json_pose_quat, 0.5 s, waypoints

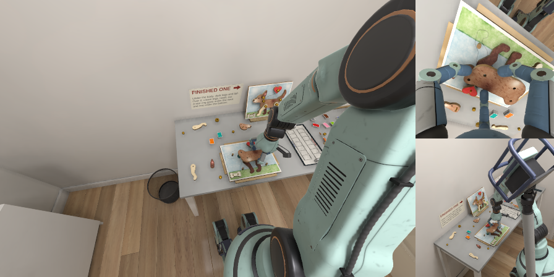R 322 -119 65, 0 0 -100, 3 100 0, 52, tips 0 -34 137, 30 16 133, -31 16 135. Base. Camera 46 195 665, 57 -12 -81, -21 -98 0
{"arm": {"position": [0.322, -0.119, 0.065], "rotation": [0.000, 0.013, 1.000, -0.001], "gripper": 0.052, "thumb": [0.000, -0.034, 0.137], "index": [0.030, 0.016, 0.133], "middle": [-0.031, 0.016, 0.135]}, "base": [0.000, 0.000, 0.000]}

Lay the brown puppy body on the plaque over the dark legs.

{"arm": {"position": [0.342, -0.115, 0.065], "gripper": 0.037, "thumb": [0.000, -0.033, 0.137], "index": [0.024, 0.015, 0.131], "middle": [-0.025, 0.015, 0.132]}}
